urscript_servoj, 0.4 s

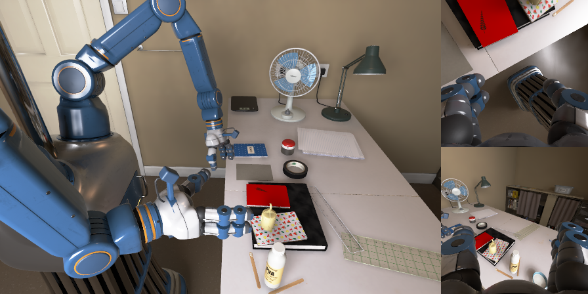R joints 27 26 -6 140 114 72 -95, 453 -204 1132, 84 54 -7, 54 -84 4, 115, tips 0 -72 116, 15 70 117, -15 70 117. L joints 9 44 -14 117 53 16 -4, 439 211 905, 18 -34 -92, -41 -88 24, 82, tips 0 53 117, 15 -52 118, -15 -52 118. Torso joints 273. Camera 471 -548 1477, -4 82 -56, 100 4 0
servoj([0.4758, 0.4533, -0.1121, 2.4476, 1.9831, 1.2577, -1.6606]) # right
rq_move(0) # right
set_thumb([0.000, -0.072, 0.116]) # right
set_index([0.015, 0.070, 0.117]) # right
set_middle([-0.015, 0.070, 0.117]) # right
servoj([0.1577, 0.7661, -0.2407, 2.0388, 0.9280, 0.2837, -0.0669]) # left
rq_move(72) # left
set_thumb([0.000, 0.053, 0.117]) # left
set_index([0.015, -0.052, 0.118]) # left
set_middle([-0.015, -0.052, 0.118]) # left
set_torso([0.273])

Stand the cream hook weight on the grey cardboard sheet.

servoj([0.4777, 0.4558, -0.1131, 2.4445, 1.9795, 1.2591, -1.6584]) # right
servoj([0.3296, 0.9229, 0.2591, 2.0512, 0.8369, -0.3890, 0.0772]) # left
set_index([0.015, -0.052, 0.117]) # left
set_middle([-0.015, -0.052, 0.117]) # left
